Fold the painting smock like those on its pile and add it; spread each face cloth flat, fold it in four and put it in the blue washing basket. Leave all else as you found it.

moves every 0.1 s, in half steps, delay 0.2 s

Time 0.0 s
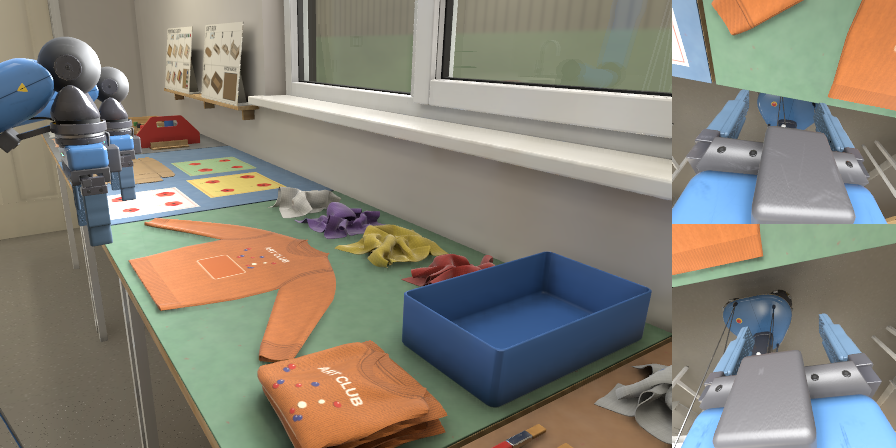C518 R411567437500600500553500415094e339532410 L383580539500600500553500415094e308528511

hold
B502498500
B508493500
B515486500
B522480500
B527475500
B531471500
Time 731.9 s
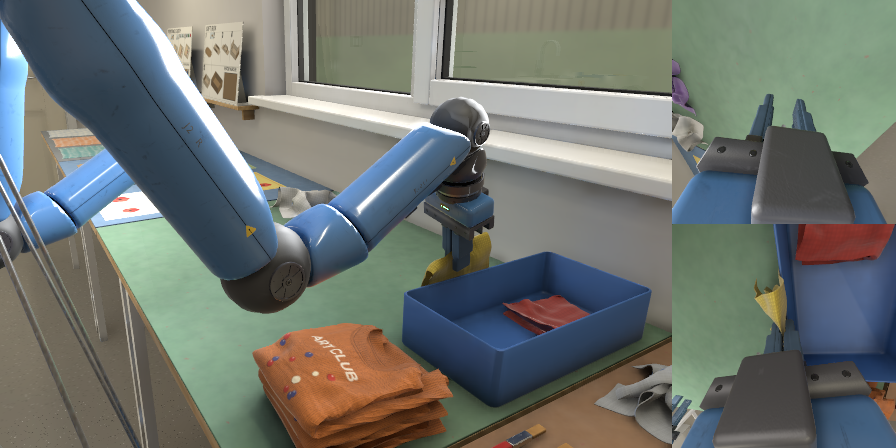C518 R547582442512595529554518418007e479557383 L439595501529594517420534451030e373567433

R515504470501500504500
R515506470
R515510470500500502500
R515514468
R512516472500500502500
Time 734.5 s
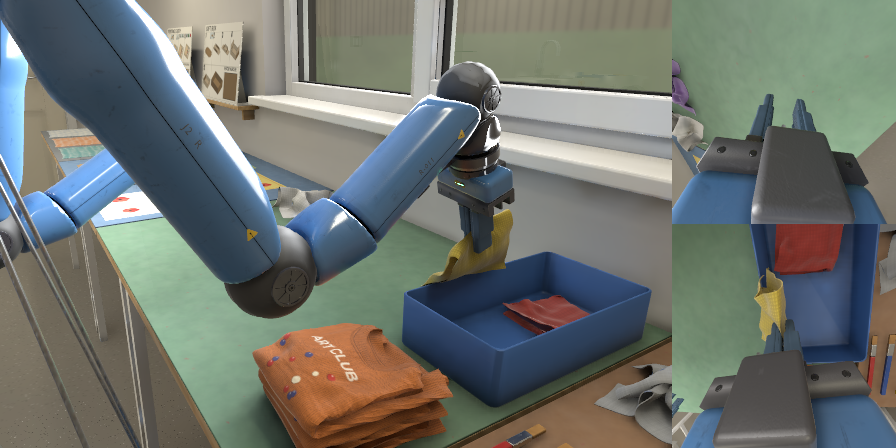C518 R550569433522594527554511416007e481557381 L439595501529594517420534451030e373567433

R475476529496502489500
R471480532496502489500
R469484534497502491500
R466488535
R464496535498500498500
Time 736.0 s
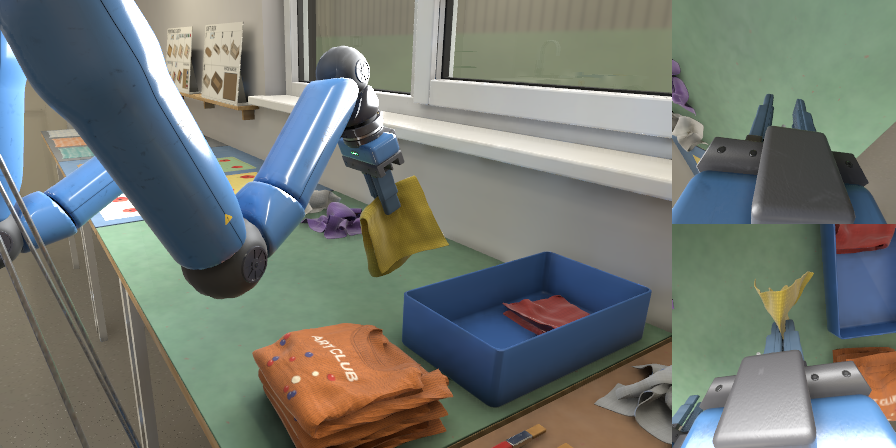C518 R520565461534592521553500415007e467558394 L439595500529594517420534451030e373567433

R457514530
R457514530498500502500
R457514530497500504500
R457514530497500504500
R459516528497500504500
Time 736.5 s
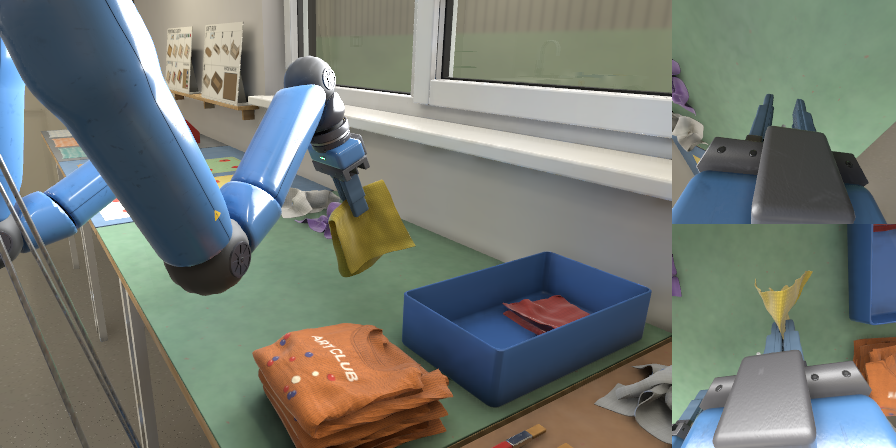C518 R508568469533592520552500415007e461558396 L439595500529594517420534451030e373567433

R462518525497500506500
R466518521497500506500
R473518516497500506500
R480518511497500506500
R485520508497500506500
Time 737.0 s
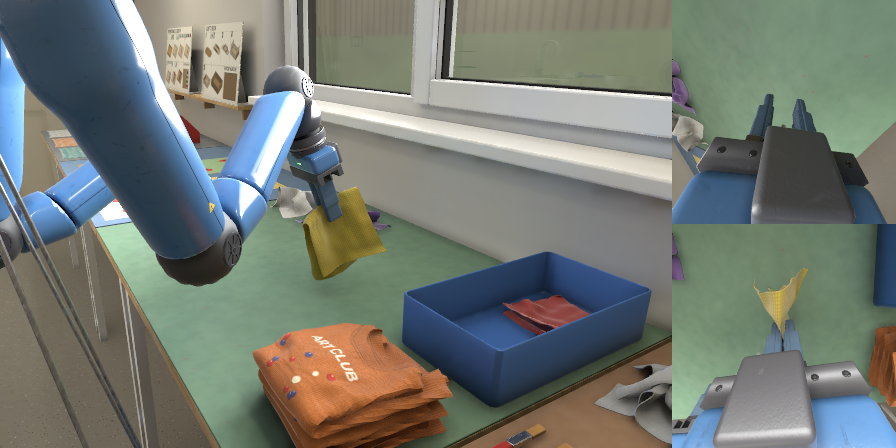C518 R498573476529594517552499415007e458557400 L439595501529594517420534451030e373567433

R489522504497500506500
R493522503497498506500
R494522501497500508500
R496520501497500508500
R498520502497500506500
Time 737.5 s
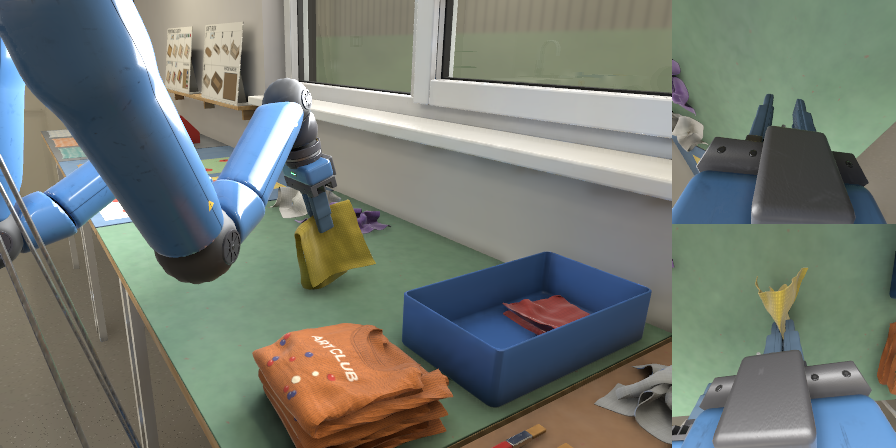C518 R494580478524596514553500415007e457557401 L439595500529594517420534451030e373567433

R498522500495500505500
R498522500495500505500
R500520500497500506500
R500520500497500508500
R500518498497500506500
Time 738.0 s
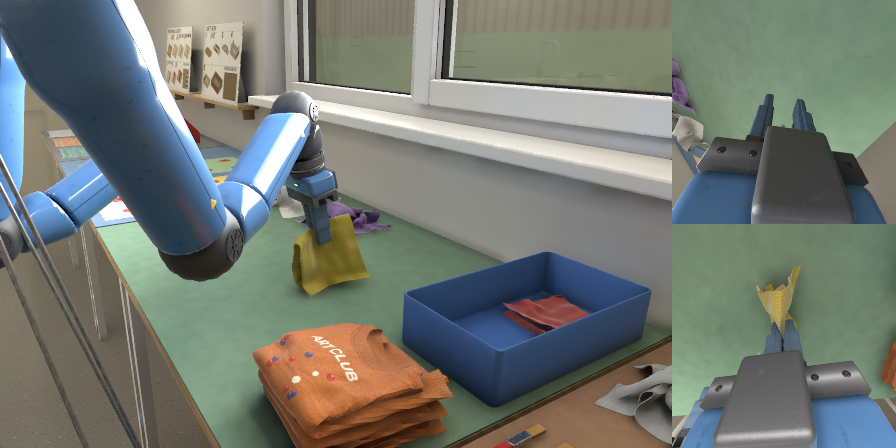C518 R494586478518598511553500415007e458556401 L439595500529594517420534451030e373567433

R500516498497500506500
R500512500497500504500
R500508500498500502500
hold
R500500500
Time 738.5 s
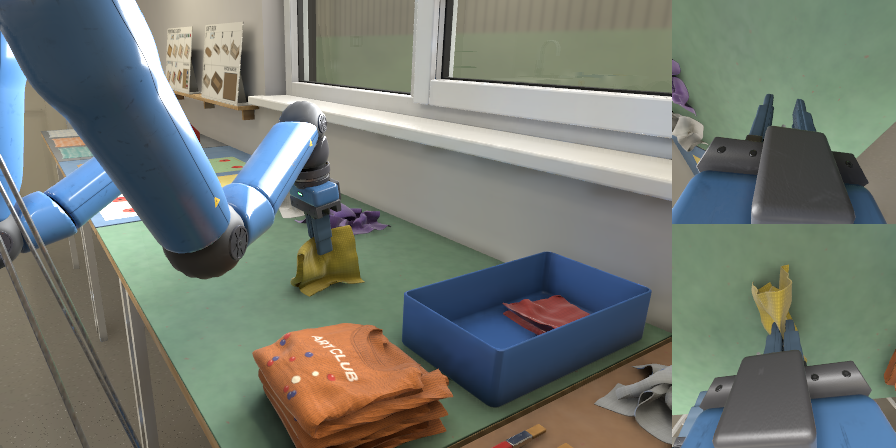C518 R494590478513599508552500415007e459556402 L439595500529594517420534451030e373567433

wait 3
R497504504498500500500 L498500502
R495510509494500501500 L497500506
R489518517490500500500 L495498509
R487522520490500500500 L492498513
R487522520490502500500 L489498517
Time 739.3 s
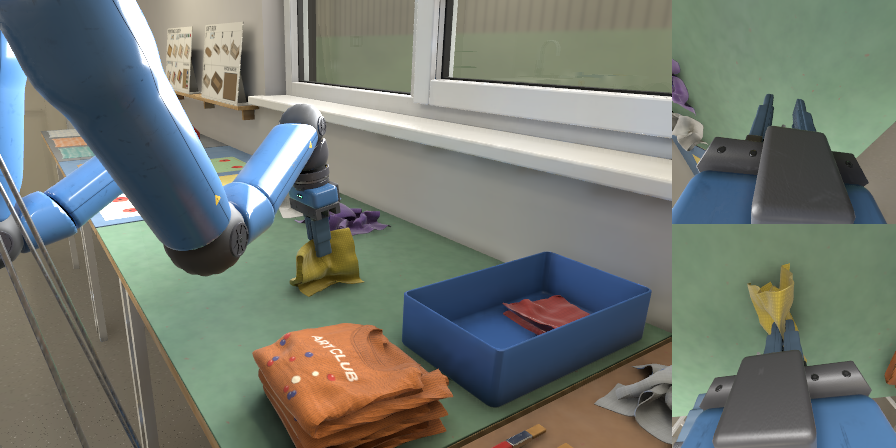C518 R493592479513599506553498415007e460555403 L438595501529594517420534451030e373567433

R487520520492502501500 L489496517
R489518519494500501500 L489496517
R490516515495500503500 L489498517502500500500
R490514515 L489498517
R490512515498500502500 L492496515
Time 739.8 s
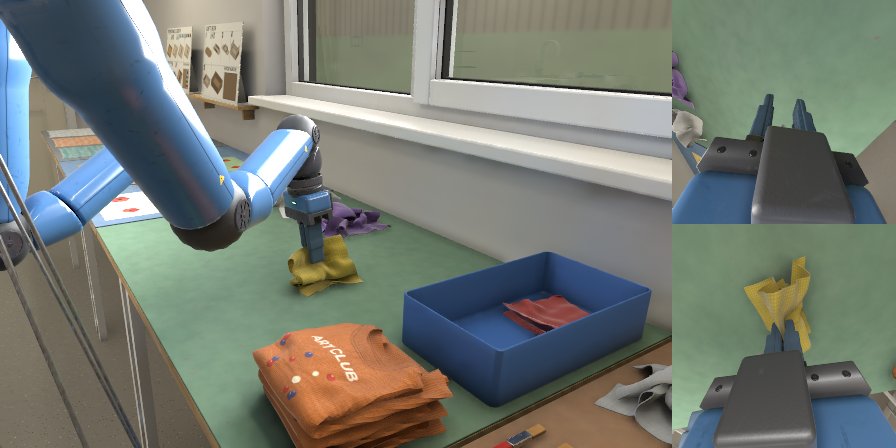C518 R490598485512599497552491415007e459550411 L436594505529594517420534451030e376567434

R490512515 L492496511
R492510513 L495498505
R494506511500500502500
R495504509500500502504 L500498500
R495502507
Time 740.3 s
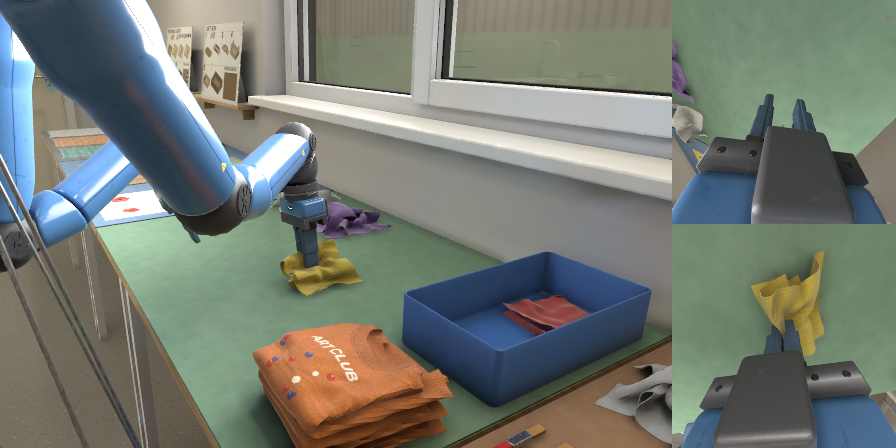C518 R487601489511599495552490415007e459546415 L434593509529594518420534451030e378568435

R495500507500500500515
R497498508 L500498500
R497498506502500500526 L502498502
R497498504
R498496502502498500500
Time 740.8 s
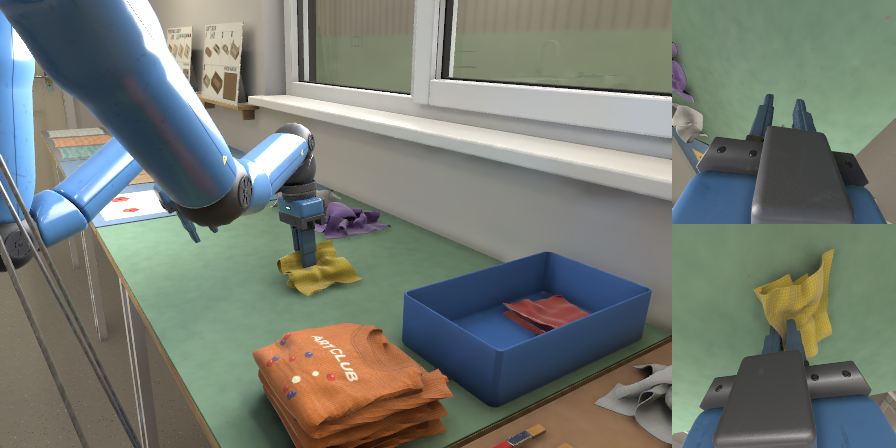C518 R486602491510599494552490415018e459544417 L434593509529594518420534451030e378568435

R498488500504496501500 L502498500
R498480498506494499500
R500470498511488496500 L502498500
R498464498513484494500
R498462498511482492500 L502498500
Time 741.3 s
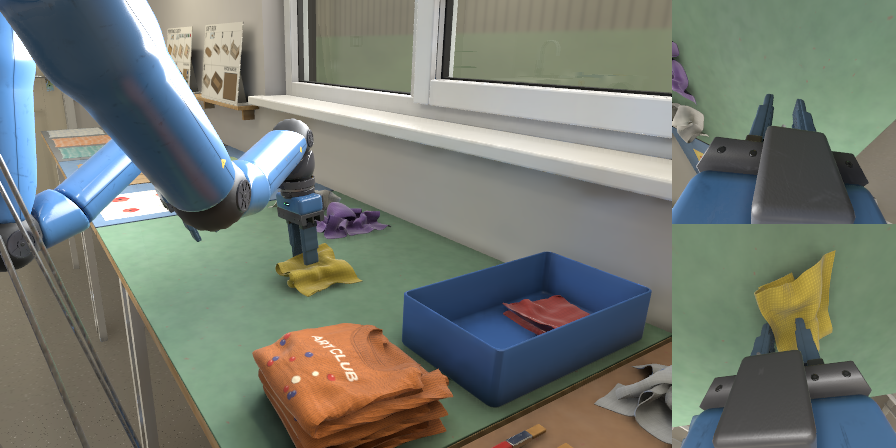C518 R485599492510600498554493416033e459546416 L434593509529594518420534451030e378568436

R500466498509480493500 L502498502
R503476496505478495500 L504498503
R505482495501478494500
R510484489501478494500 L504500503
R515484482499478494500 L504498503
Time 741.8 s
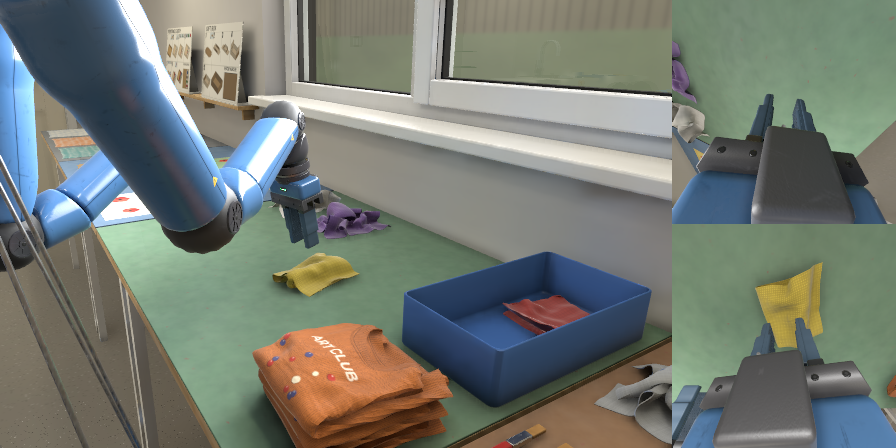C518 R485590491515598510569497427033e457551410 L435592510529594518420534451030e379568437

R520484477497476493500
R522484473497474491500 L502498500
R525486469497474491500 L506498503
R527488468495472493500 L510496503
R527490468495472493500 L512494504
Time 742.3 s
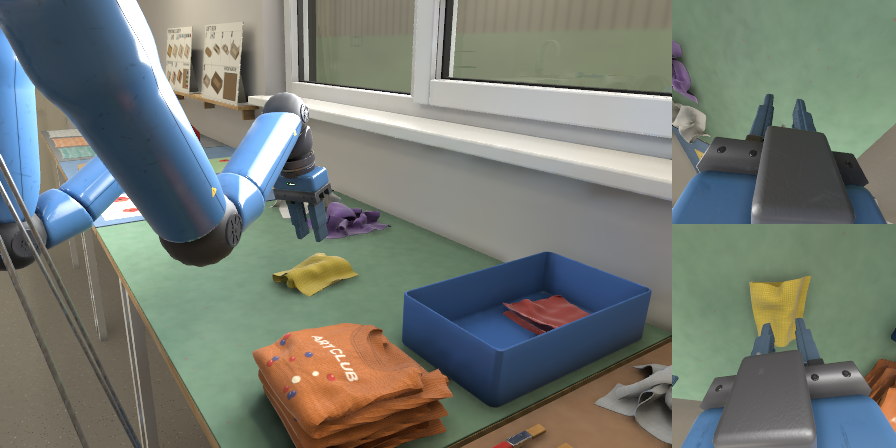C518 R490586486519597513583491445033e457554405 L436592510529594518420534451030e379568437

R529490466495472491500 L516494504
R529490466495472491500 L519494505
R529492466493472493500 L521492505
R529496468493472495500 L525492508500500502500
R527498470493472495500 L527492508
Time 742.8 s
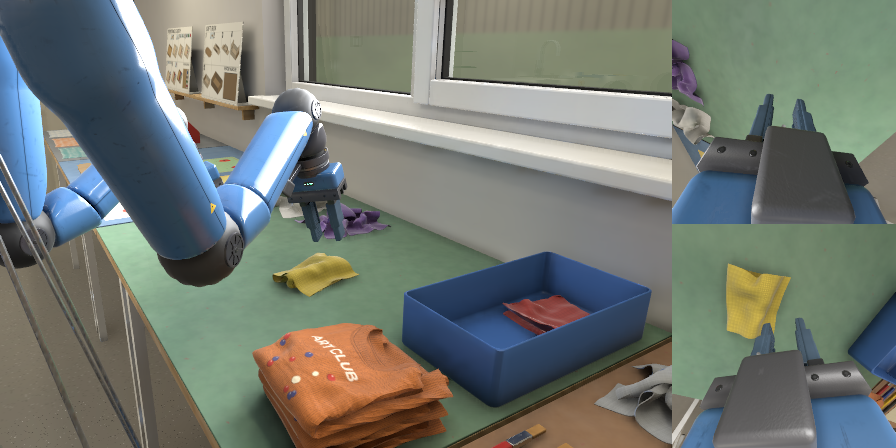C518 R498583477522596515594483470033e459557399 L439591511529594518420534451030e381569441

R527498470493472495500 L527492508498500502500
R527500470493470495500 L527492508
R529502468493468495500 L529492508
R531502466493466495500 L529492507
R531502466490464497500 L527492506
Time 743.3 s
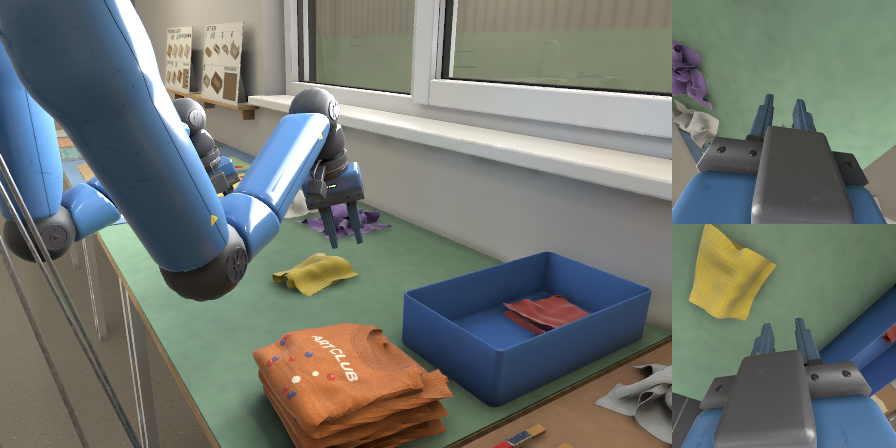C518 R505582468523596515597477498033e460559394 L447589514527595517419532450030e386569448

R532502464490464497500 L525492506500500502500
R531502466491466495500 L525492508
R529502470491470495500 L523494508
R526502476492474497500 L517494505
R521502479494476497500 L514494502498500500500
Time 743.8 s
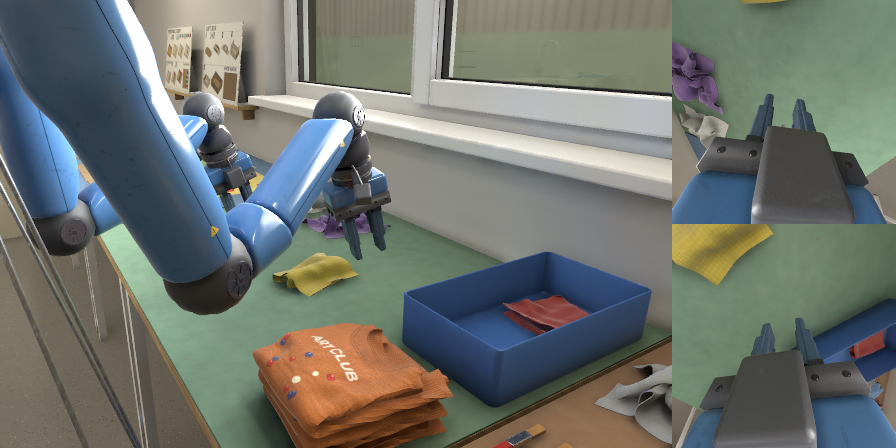C518 R514583458522596514591474532033e463561389 L455587516526595517419531450030e391569454

R515502484496482497500 L510496502
R508500489498490500500 L506498503
R503500494498496500500
hold
hold
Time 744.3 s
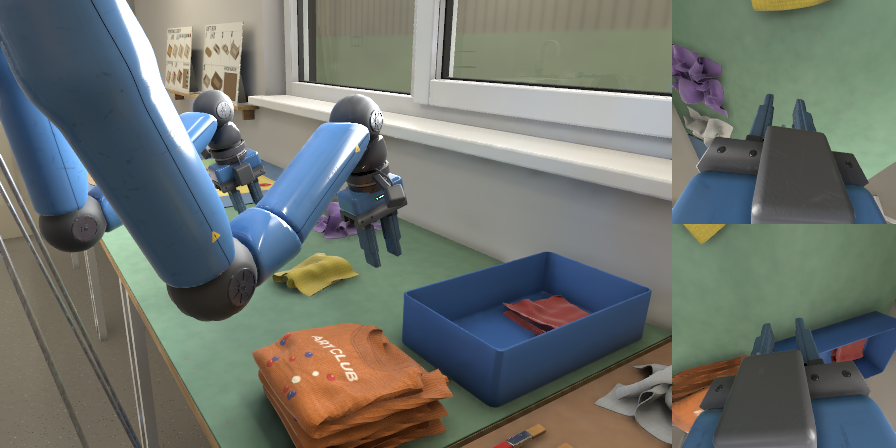C518 R519584453522597514582474551033e464561387 L458586517526595516419531450030e394568457

hold
R497502508500500502500
R492508515501500504500
R484516526503500509500
R476522537502500510500
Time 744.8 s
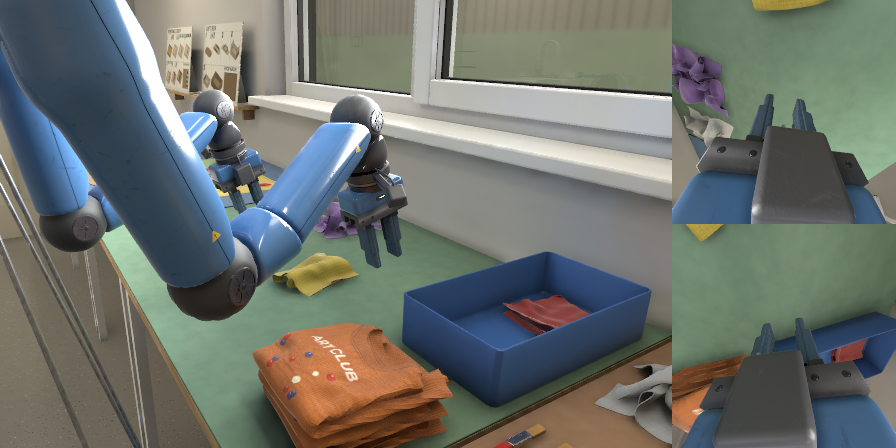C518 R519584454521597513582475551033e464561387 L458586517527595516419531450030e394568457

R473524544502498512500
R470528548504498515500
R468530550504498517500
R468528550504500517500
R473526546504500515500
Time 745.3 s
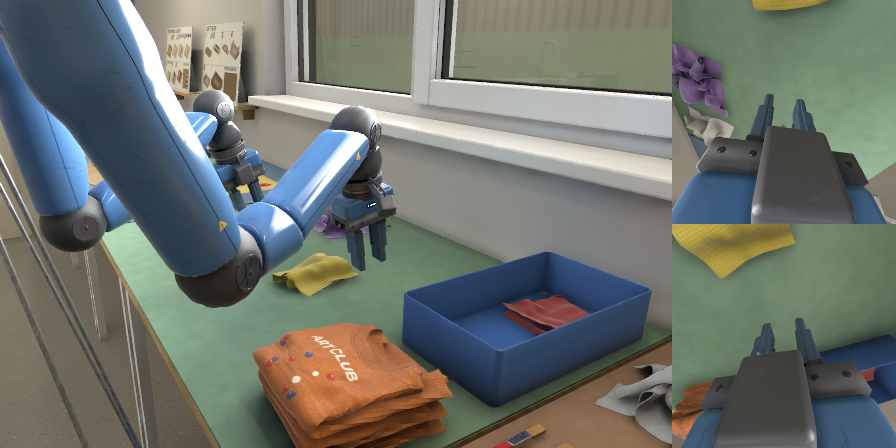C518 R513590464511598516584483551033e465559392 L458586517527595516419531450030e394568457

R476522539502498512500
R482516528503498509500
R487510518503500505500
R495506507
R498500502500500502500
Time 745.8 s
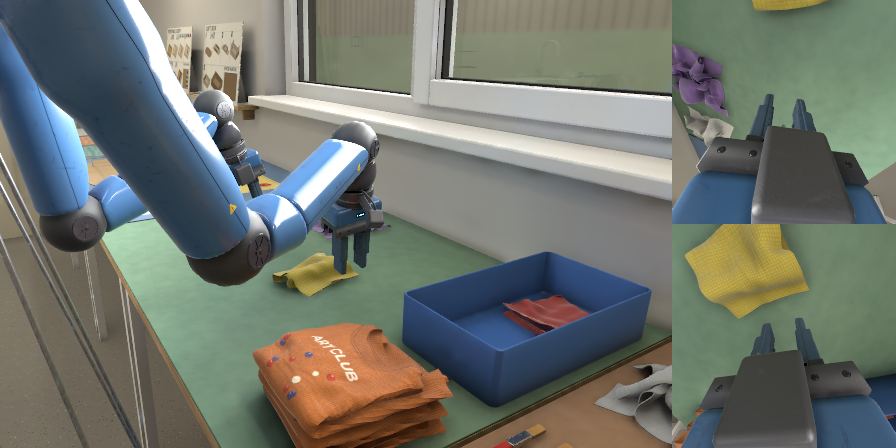C518 R506597476498598518585492552033e467556398 L458586517527595516419531450030e394568457

hold
hold
R503502505498500500500
R506502511496498499500
R509502518494498499500
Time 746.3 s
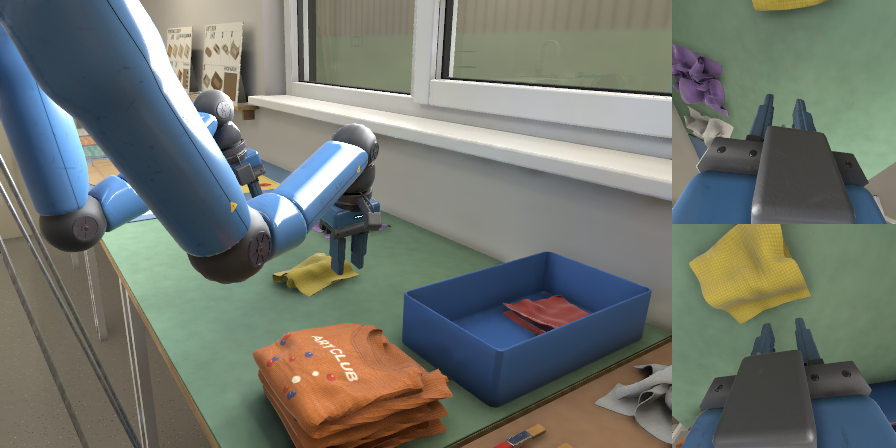C518 R505598477496598518585493552033e467556398 L458586517527595516419531450030e394568457

R511504522490496498500
R512506526488496498500
R510506528490496498500
R511506524490498498500
R509506518490498498500
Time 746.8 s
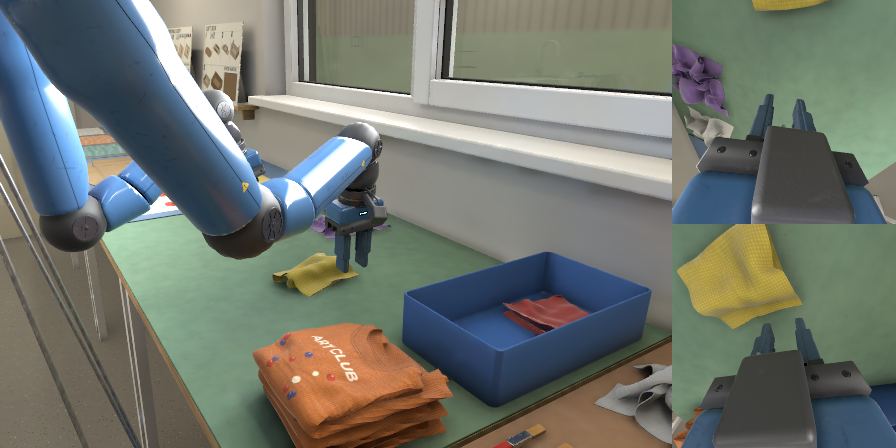C518 R507599482497599511584497554033e470550406 L458586517527595516419531450030e394568457

R504508513492500499500
R503510509492500501500
R501512504494500501500
R501512504494500501500
R501512504
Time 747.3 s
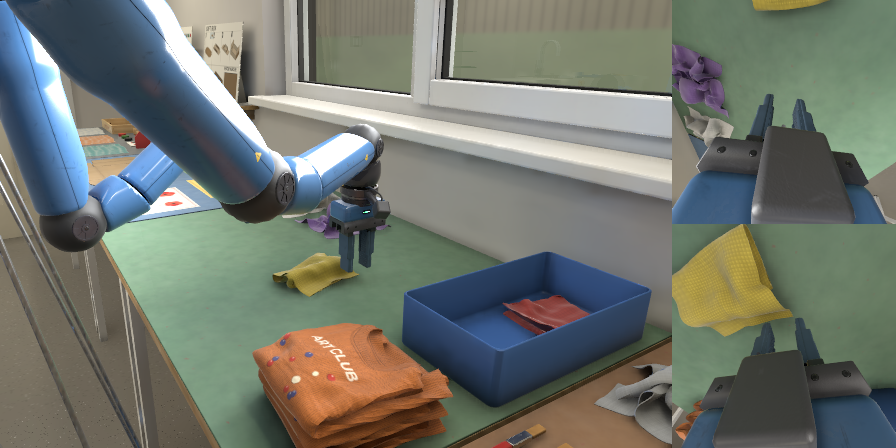C518 R509602487497600502583502555033e474541415 L458586517527595516419531450030e394569457

R500512502496500499500
R500512500498500500500
R500512500
R500510498
R500508500
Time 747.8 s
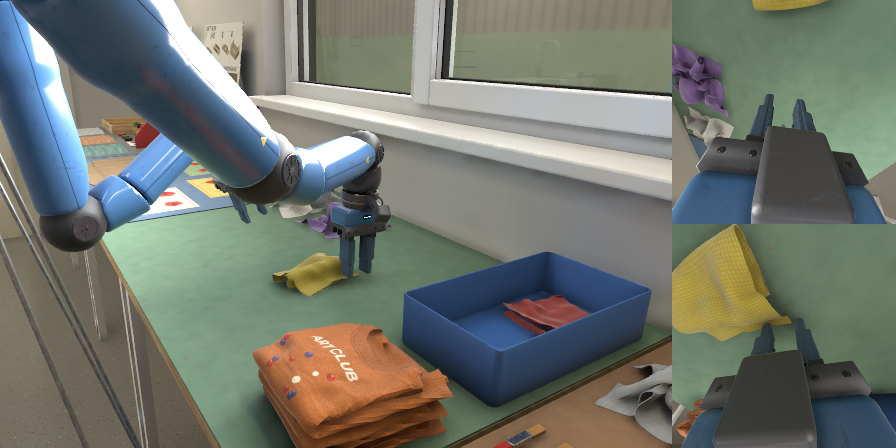C518 R510605487497600497583504555033e475538418 L458586517527595516419531450030e394568457

R500504500
hold
hold
hold
R500502500
R500506500
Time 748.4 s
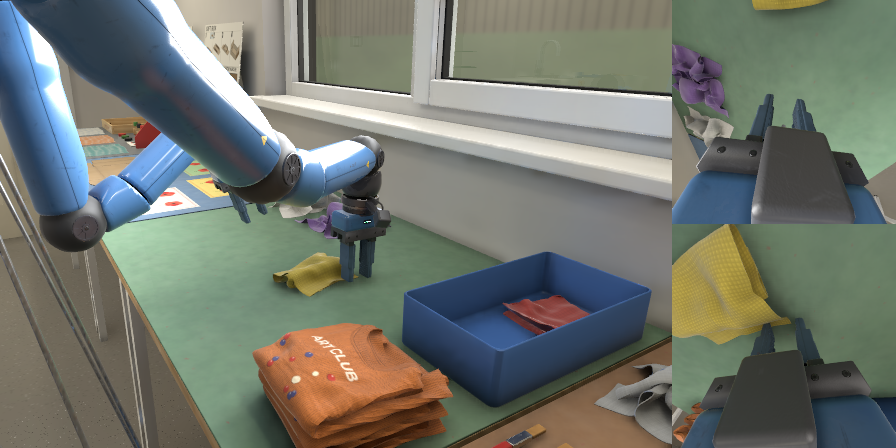C518 R510607487497600498583504555033e475537418 L458586517527595516419531450030e394568457

R500506500
R500506498500500500493
hold
hold
hold
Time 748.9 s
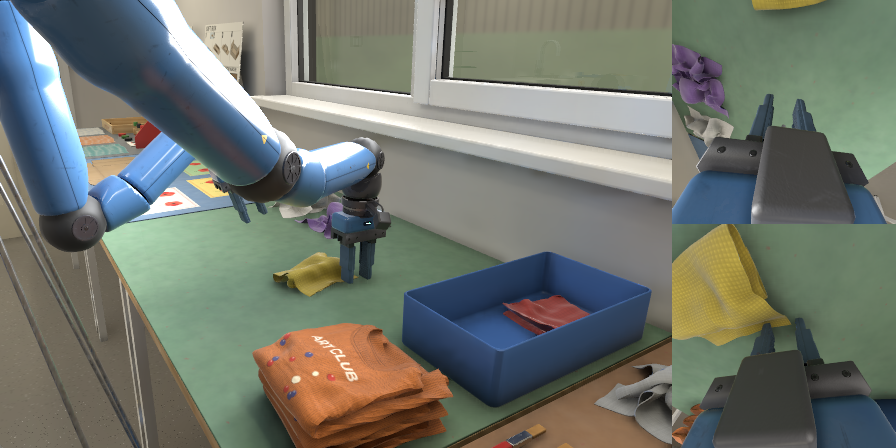C518 R510608487496600498583504555033e475537419 L458586517527595516419531450030e394568457

hold
hold
R500506500500500500493
hold
R500506500500500498493
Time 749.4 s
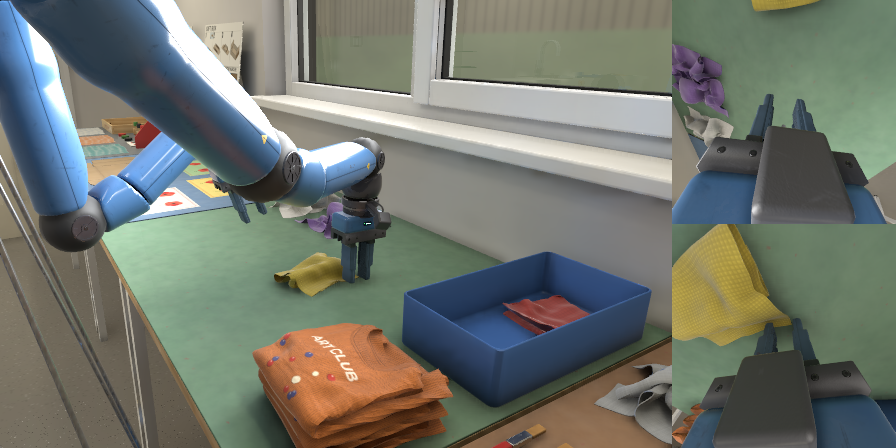C518 R510608487496600498583505555020e475537419 L458586517527595516419531450030e394568457

hold
R500506498
hold
R500506498498500500495
hold
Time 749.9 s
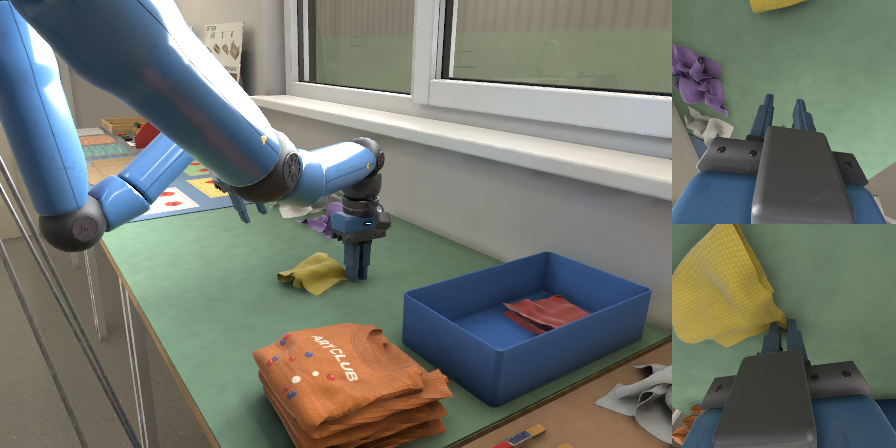C518 R510608487496600498583504556013e475537419 L458586517527595516419531450030e394568457

R500506500500500500495
hold
hold
hold
R500506498
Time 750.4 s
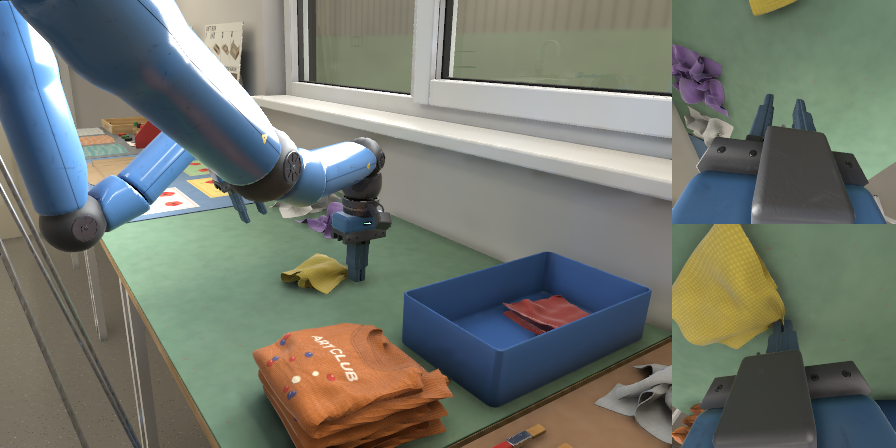C518 R510608487496600498583504556002e475537419 L458586517527595516419531450030e394568457

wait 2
R500498500500500498500
R500492498503502494500
R501482496503502490500
R499472494506502489500
R499466496508502487500
R501466494506502487500
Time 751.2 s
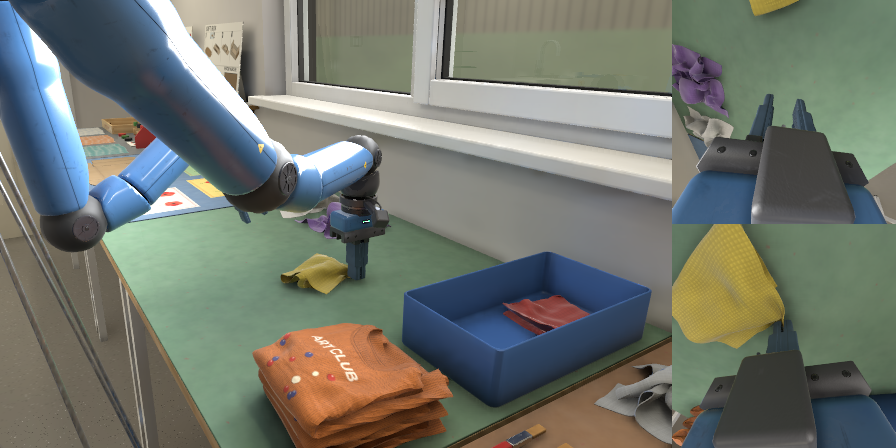C518 R510606487500600500584500555002e473541416 L458586517526595516419531450030e394569457

R503468494506502489500
R503470494505502491500
R503470492505500491500
R506466489506500489500
R506466487508502489500
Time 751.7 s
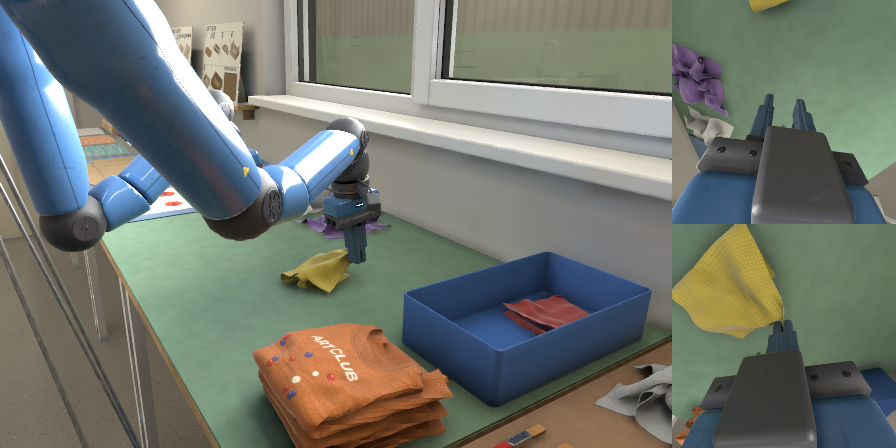C518 R510597486511599506584487553002e469547410 L458586517527595516419531450030e394568457

R506466485507502491500
R509468483505500491500
R510468485505500491500
R510468485505502491500
R511468483506500489500
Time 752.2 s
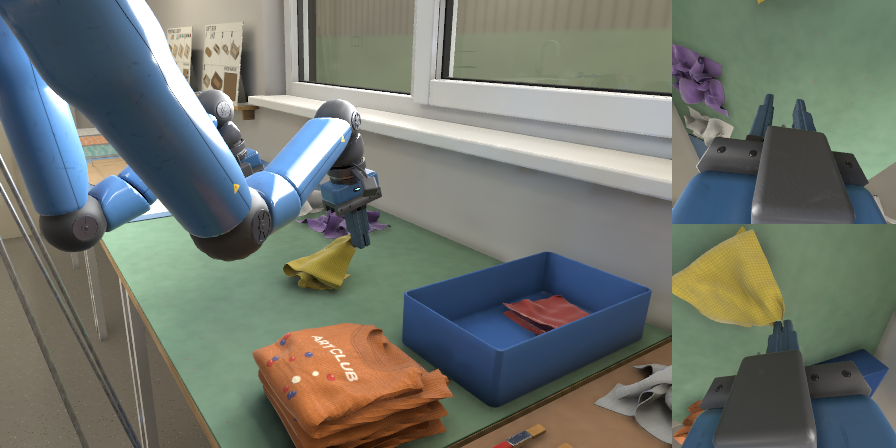C518 R512588482521597512582476551002e466552405 L458586517527595516419531450030e394568457

R511468479506500489500
R512466477506500489500
R514464476506500489500
R516464472508500489500
R518468472507500491500
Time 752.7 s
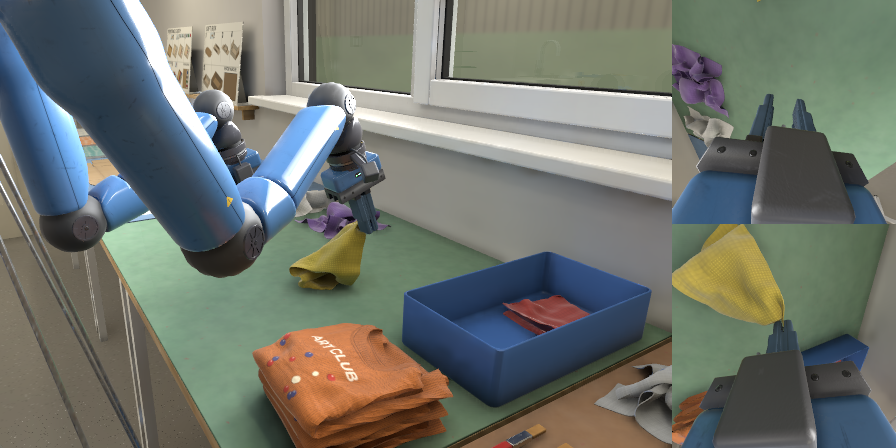C518 R515578477530594518580465549002e464555401 L458586517527595516419531450030e394568457

R516472476505500491500
R511478483503500492500
R508486489
R505492495500500498500 L500500500
hold
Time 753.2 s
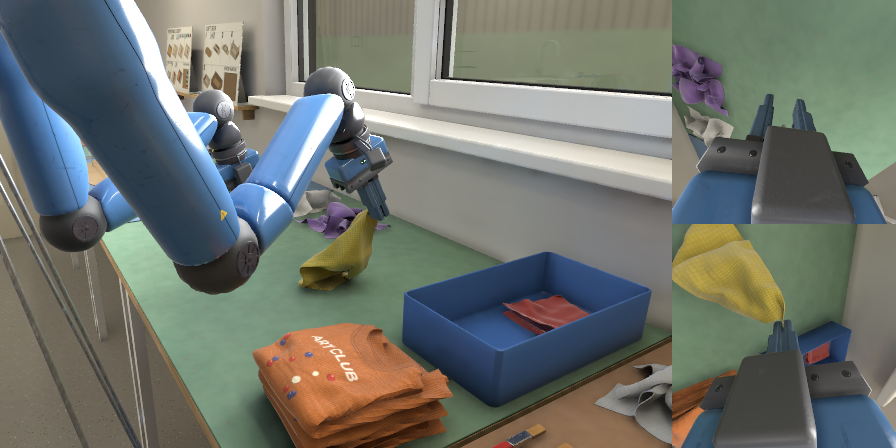C518 R519570470538589523576455547002e464558396 L458586517527595516419531450030e394568457

hold
hold
hold
hold
hold
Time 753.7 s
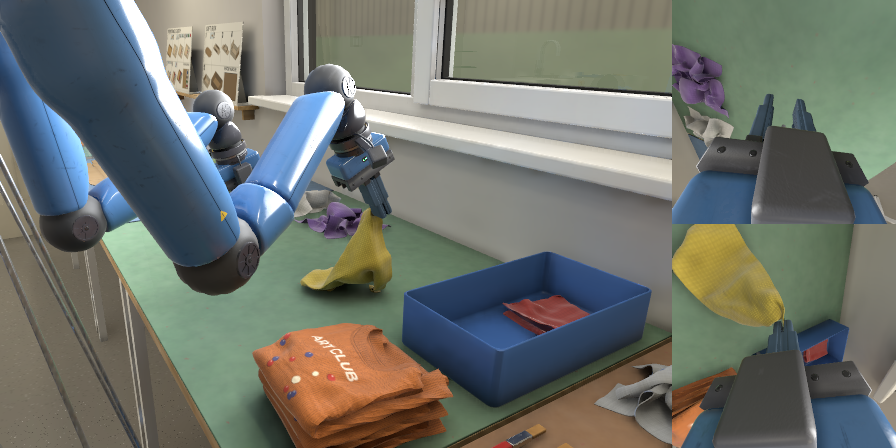C518 R520569469539589523576455547002e464558396 L458586517527595516419531450030e394568457

hold
R500500498
hold
L502500498
L511502496500498502500
L521506493497498504500
L536510491497498506500
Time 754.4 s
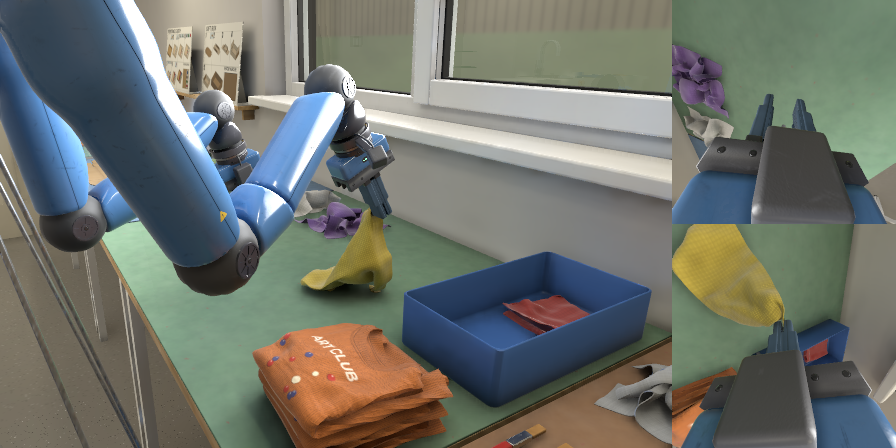C518 R520569469539589523576455547002e464558395 L459586517526595516419531450030e394568457

L547512487495496505500
L555514484493496507500
L559518483493496509500
L564518481493494509500
L562520479493494509500
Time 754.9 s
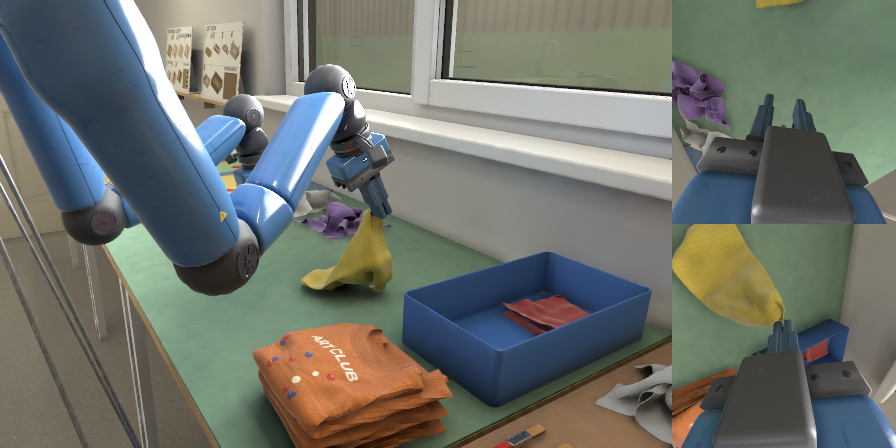C518 R520569469539589523576455547002e464558395 L471590513520597513419524446030e401567461

L556520478493494509500
L550520479495494509500
L547522481495494509500
L544524478492494511500
L542524478490492513500
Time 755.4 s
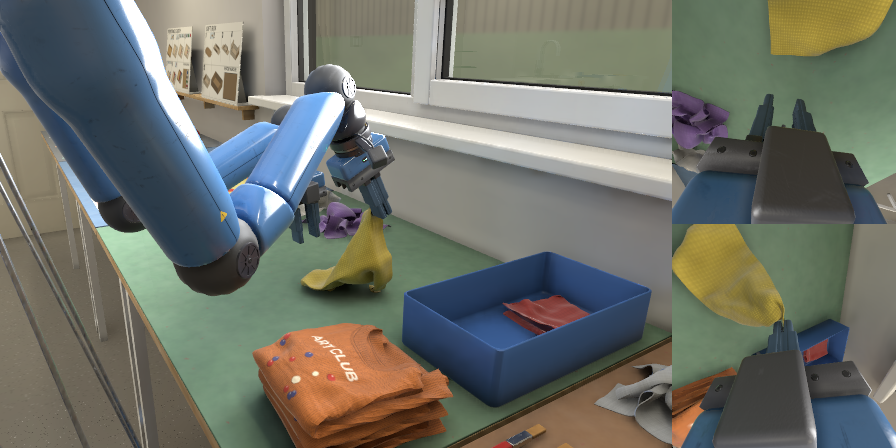C518 R520569469539589523576455547002e464558395 L486595508510599507421512440030e414563465

L540526480492492511500
L531526482493496509500
L522524485495498507500
L514520490495498505500
L509518493
